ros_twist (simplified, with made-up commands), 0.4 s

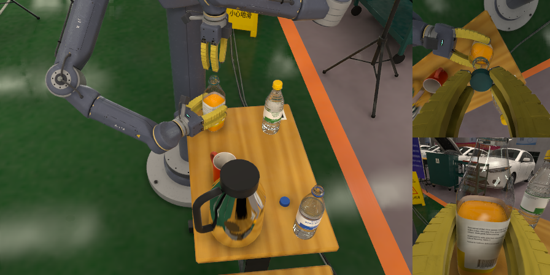R 406 -38 853, -37 93 -3, 93 37 0, 63. L 409 -47 1029, 0 0 -100, -72 70 0, 27. Camera 1293 -417 1731, -63 24 -74, 37 93 -1

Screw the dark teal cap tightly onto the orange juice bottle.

right_twist: {linear: {x: 0.000, y: 0.000, z: 0.000}, angular: {x: 0.00, y: 0.00, z: 0.00}}
right_gripper: {position: 0.054}
left_twist: {linear: {x: 0.001, y: -0.001, z: -0.100}, angular: {x: 0.00, y: 0.00, z: 0.01}}
left_gripper: {position: 0.025}
